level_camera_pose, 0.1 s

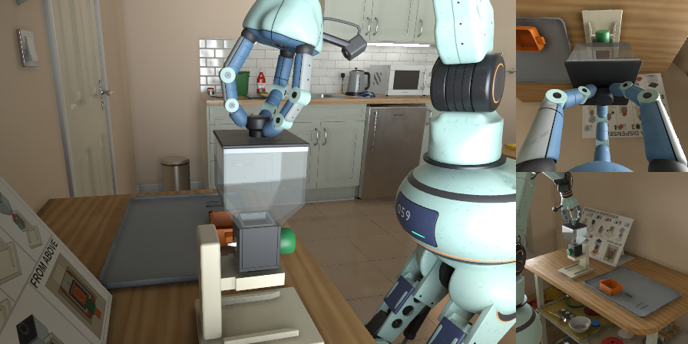R 2 64 441, -27 96 -5, -30 -14 -95, 23, tips 0 -18 145, 18 11 145, -17 10 144. Base. Camera 361, 0 28 96, 100 -1 0
R500516360473596495470486405023t500500500i500500500m500500500 B500500500

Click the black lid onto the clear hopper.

R500515360473596494470486405008t500524486i470483479m529483480
